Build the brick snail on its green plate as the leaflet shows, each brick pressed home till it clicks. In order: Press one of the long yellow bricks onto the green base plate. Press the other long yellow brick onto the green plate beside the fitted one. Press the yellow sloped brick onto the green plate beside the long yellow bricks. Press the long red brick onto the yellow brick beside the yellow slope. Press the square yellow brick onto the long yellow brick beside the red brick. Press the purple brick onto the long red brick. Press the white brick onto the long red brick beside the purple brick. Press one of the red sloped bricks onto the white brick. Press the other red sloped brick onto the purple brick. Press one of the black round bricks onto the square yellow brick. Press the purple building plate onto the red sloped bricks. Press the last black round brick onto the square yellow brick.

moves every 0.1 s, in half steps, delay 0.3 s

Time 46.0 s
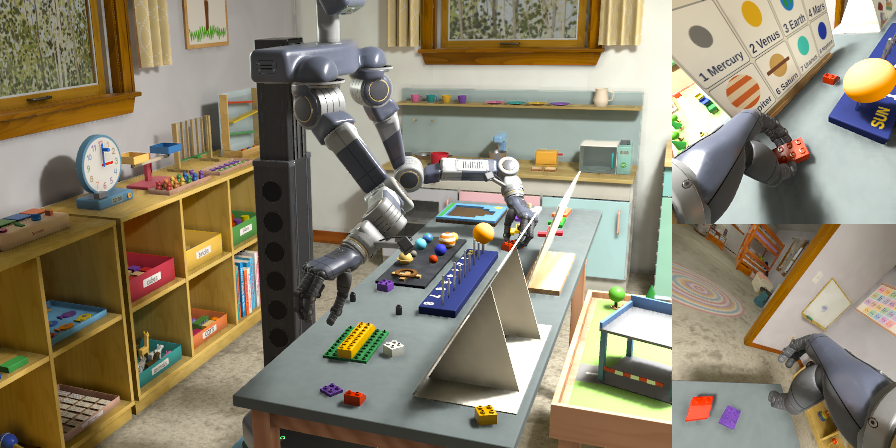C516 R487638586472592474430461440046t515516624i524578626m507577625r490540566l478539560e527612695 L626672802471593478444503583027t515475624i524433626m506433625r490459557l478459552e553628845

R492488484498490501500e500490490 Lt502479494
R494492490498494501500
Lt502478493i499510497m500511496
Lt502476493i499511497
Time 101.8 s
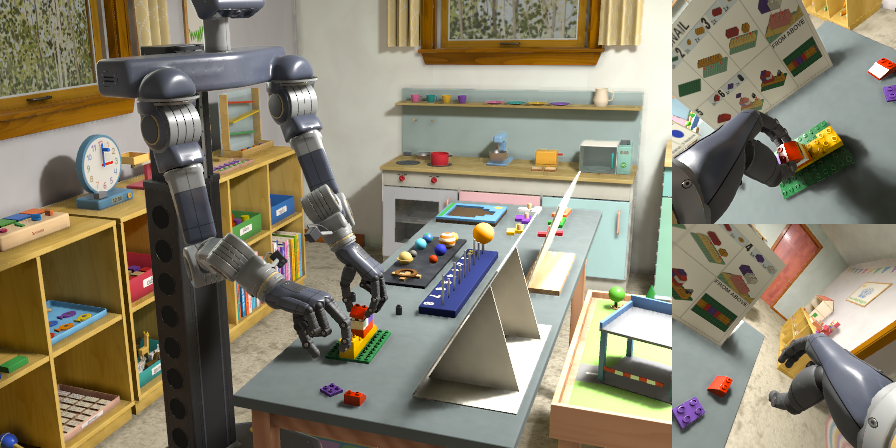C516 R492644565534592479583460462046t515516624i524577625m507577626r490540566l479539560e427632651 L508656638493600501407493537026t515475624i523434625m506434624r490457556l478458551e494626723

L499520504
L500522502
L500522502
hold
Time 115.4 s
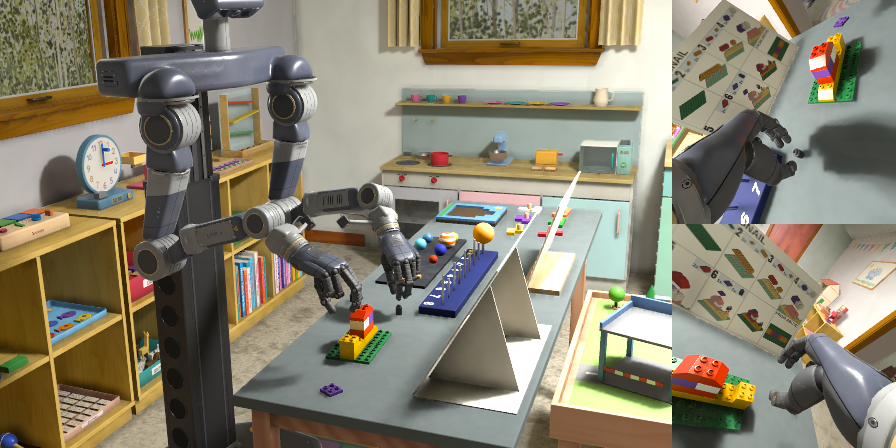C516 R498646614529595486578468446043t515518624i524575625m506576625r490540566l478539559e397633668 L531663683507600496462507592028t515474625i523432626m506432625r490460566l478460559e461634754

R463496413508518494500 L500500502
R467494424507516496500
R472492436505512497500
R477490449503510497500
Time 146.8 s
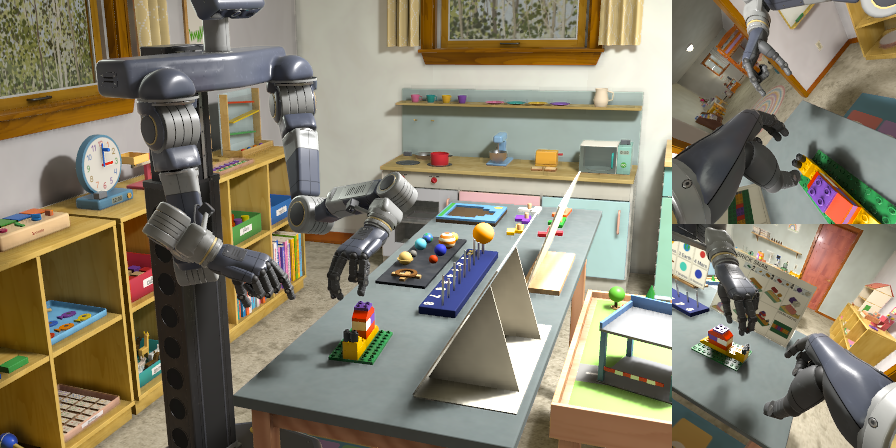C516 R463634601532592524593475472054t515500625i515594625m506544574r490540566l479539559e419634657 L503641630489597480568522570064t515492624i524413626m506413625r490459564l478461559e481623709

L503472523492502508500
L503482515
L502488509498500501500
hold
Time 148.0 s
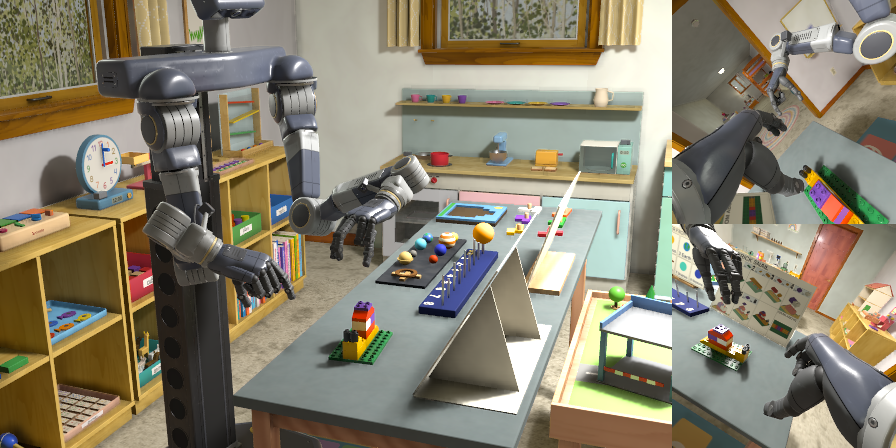C516 R463634601532592524593475472054t515500625i515594625m506544574r490540566l479539559e419634657 L505628640476591467564540565080t515501624i524406626m506405625r490459566l479461560e482624712

hold
hold
hold
hold
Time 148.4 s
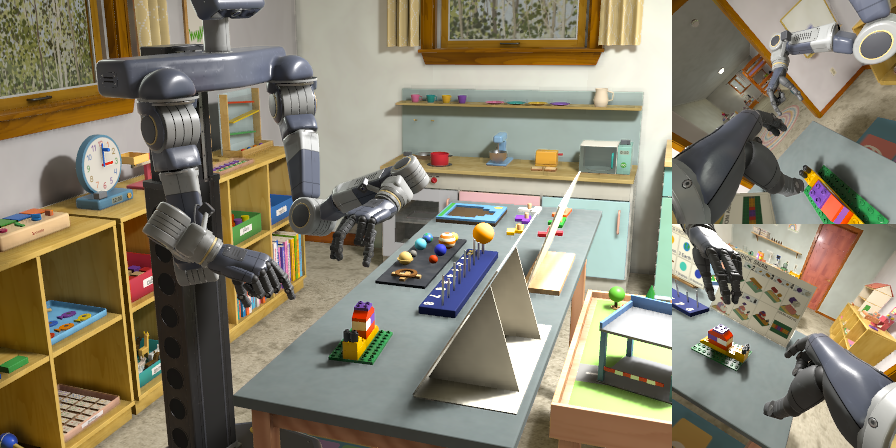C516 R463634601532592524593475472054t515500625i515594625m506544574r490540566l479539559e419634657 L504628640476591467564540565080t515501624i524406626m506405625r490459566l479461560e482624712

done
